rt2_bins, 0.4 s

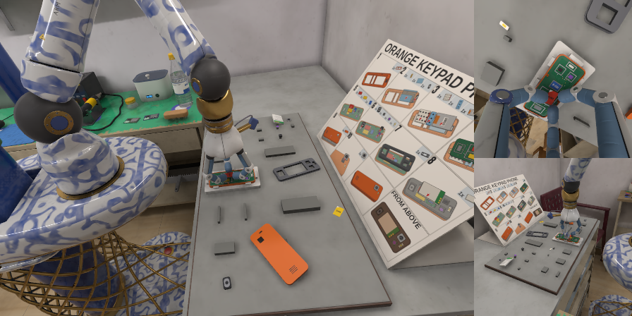R 395 -68 39, 0 0 -100, -8 -100 0, 18, tips 0 -17 132, 15 9 133, -14 8 132. Base. Camera 373 -513 453, 8 77 -63, 97 -21 -12

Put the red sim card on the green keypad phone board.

0 122 137 123 128 127 112 250 128 128 128 128 128 128 128 128 128 128 128 128
